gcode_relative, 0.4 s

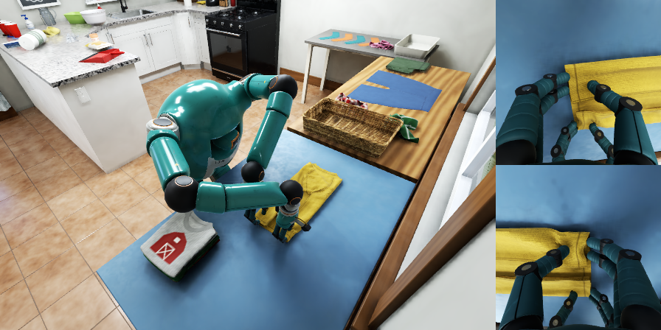R 548 -104 809, -4 8 -100, 2 -100 -8, 26, tips 0 -22 145, 12 21 147, -12 21 147. L 432 -112 812, 4 9 -99, 8 99 10, 26, tips 0 22 145, 12 -21 147, -12 -21 147. Base. Camera 799 -546 1574, -52 54 -66, 74 68 -3

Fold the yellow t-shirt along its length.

T1 G91 G1 X0.0 Y-0.1 Z-2.3 A-0.2 B-0.3 C0.5 S25.9
T2 G91 G1 X0.0 Y-0.6 Z-2.7 A-0.2 B0.2 C0.2 S26.2
